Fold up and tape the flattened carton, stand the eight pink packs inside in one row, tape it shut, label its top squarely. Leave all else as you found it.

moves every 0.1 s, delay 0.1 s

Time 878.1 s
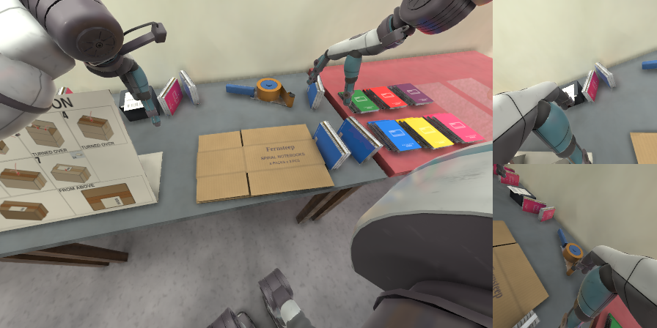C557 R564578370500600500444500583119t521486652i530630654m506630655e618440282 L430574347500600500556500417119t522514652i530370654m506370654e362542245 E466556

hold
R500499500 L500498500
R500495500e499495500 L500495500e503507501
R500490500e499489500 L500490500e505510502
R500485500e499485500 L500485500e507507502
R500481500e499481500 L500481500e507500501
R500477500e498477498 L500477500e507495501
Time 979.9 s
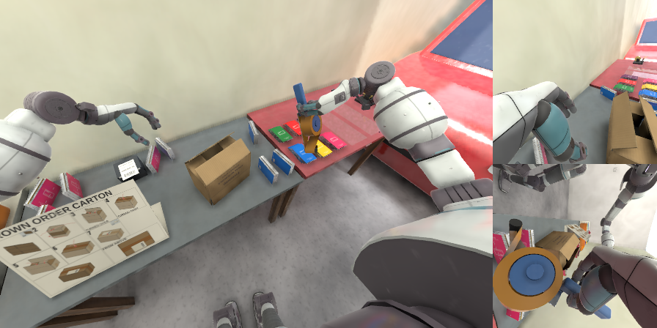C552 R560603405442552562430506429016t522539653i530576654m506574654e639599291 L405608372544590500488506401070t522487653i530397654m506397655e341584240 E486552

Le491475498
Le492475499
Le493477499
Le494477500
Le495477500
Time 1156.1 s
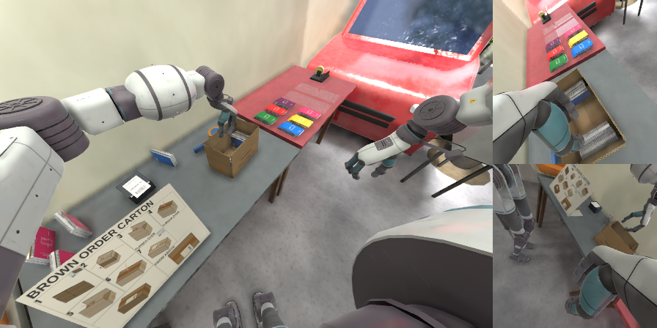C552 R607626333525597499404525512037t521529653i529586654m506586654e648480269 L474633400480593471450465421037t521471653i529414655m505413654e393557313 E486552

hold
L482492500502499499500t500503500i500496499m500497500
L462485500504498498500t500507500i500493499m500494500
L448487500505497497500e460494476
L446496499505497497500e462499474
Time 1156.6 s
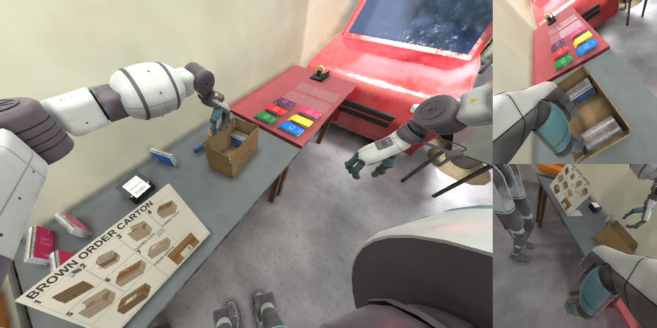C552 R607626334525597499404525512037t521529653i529586654m506586654e648480269 L461628401482595475451469418047t521476653i529408654m505408654e382556308 E486552

L446502500505497497500e464503473
L448504501505497497500e466505473
L448506500504497497500e469505473
L448506500505497497500e471506472
L447506500505497497500e473506472
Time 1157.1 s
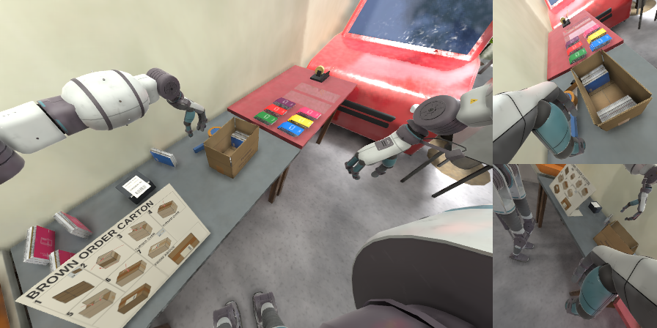C552 R607626333525597499404525512037t521529653i529586654m506586654e648480269 L437630401488598482454478414050t521477653i529407654m505407654e368557296 E486552

L448510499505497497500e476507473
L448512500505497497500e478508474
L448510501505497497500e480507475
L449513500505497498500e483509476
L450515500505497498500e485510477
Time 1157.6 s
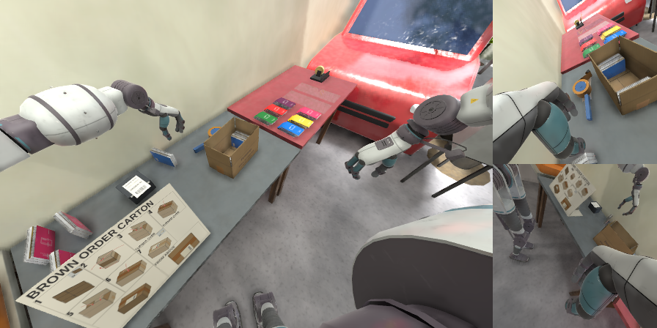C552 R607626333525597499404525512037t521529653i529586654m506586654e648480269 L410635402495599490458489410050t521477653i529407654m505407654e356561282 E486552

L450515500505498497500e487510478
L451520499505498497500e490512480
L455525500505497498500e493514484
L462527500504497498500
L477521499
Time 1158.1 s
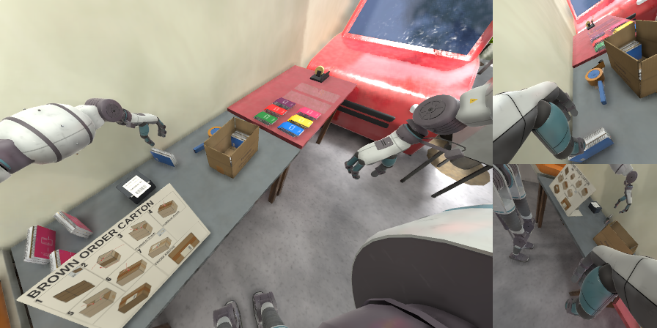C552 R607626334525597499404525512037t521529653i529586654m506586654e648480269 L385646403500600499461499408050t521477653i529407654m505407654e350567272 E486552

L491507500
hold
hold
hold
hold
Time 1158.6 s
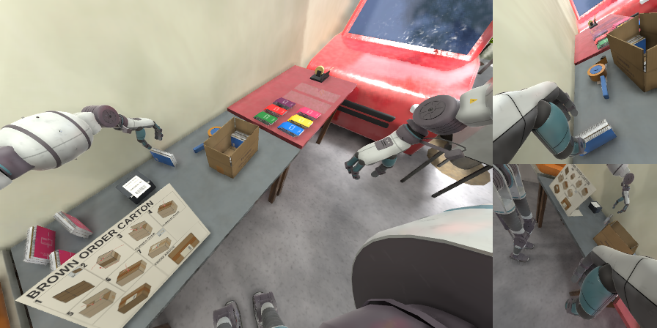C552 R607626334525597499404525512037t521529653i529586654m506586654e648480269 L381649402500600500462500407050t521477653i529407654m505407654e349570270 E486552

L500519500
L500537499500501501500
L501544498
L500535500501501500500e507515503
L500528500
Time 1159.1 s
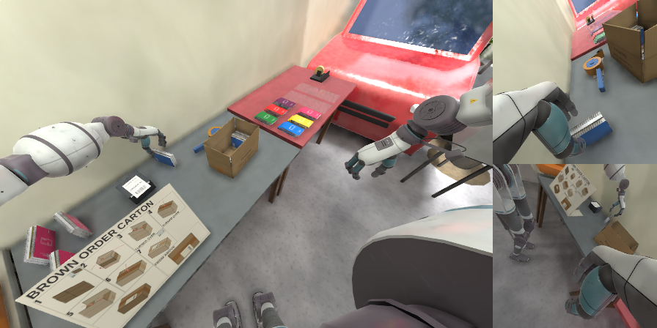C552 R607626333525597499404525512037t521529653i529586654m506586654e648480269 L381662402500600500461500408050t521477653i529407654m505407654e352576271 E486552

L499524499
L500514499
hold
L500500500
Lt500497500m501502500
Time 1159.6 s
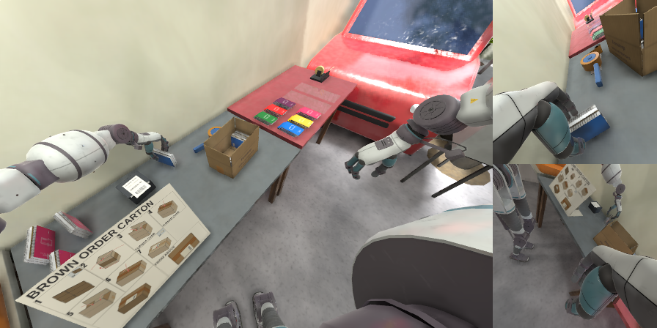C552 R607626334525597499404525512037t521529653i529586654m506586654e648480269 L381670402500600500461500408050t521477653i529407654m505407654e354580272 E486552

Lt500494500i500504500m501505500
Lt500491500i500507500m500509500
Lt500489500i500510500m500510500
Lt500490501i500510501m500499500
Lt500496501m500500499
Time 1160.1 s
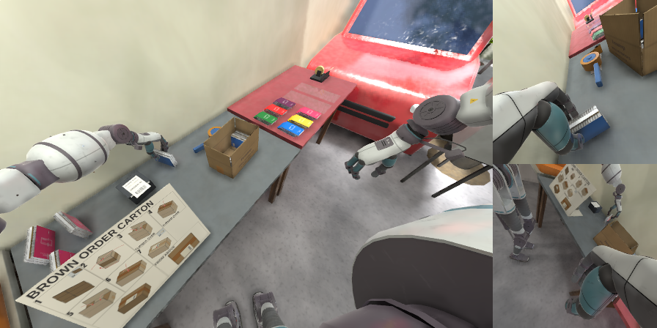C552 R607626334525597499404525512037t521529653i529586654m506586654e648480269 L381670402500600500461500408029t521466653i529416654m506416655e354580272 E486552

Lt500500499i500499499m500501499
Lt501492496i500504497m500507498
Lt502482493i500509496m500508498
Li500511497m500507498
Lt502483495i500512497m500508498
